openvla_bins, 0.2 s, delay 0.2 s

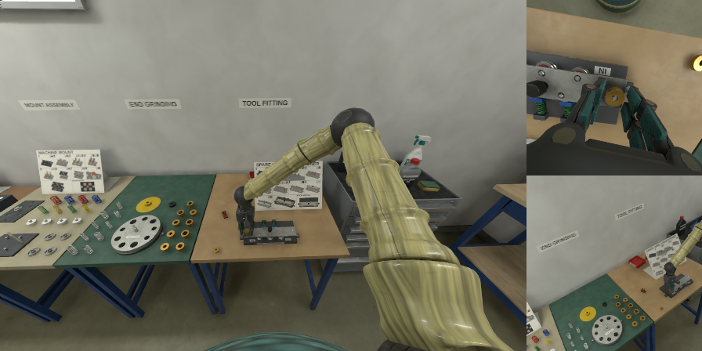R -84 276 901, 0 81 58, -99 -6 9, 37. Base. Head -17 36. Camera 1699, 0 -81 -58

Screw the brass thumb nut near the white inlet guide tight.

128 127 128 128 93 102 50 128 128 128 128 128
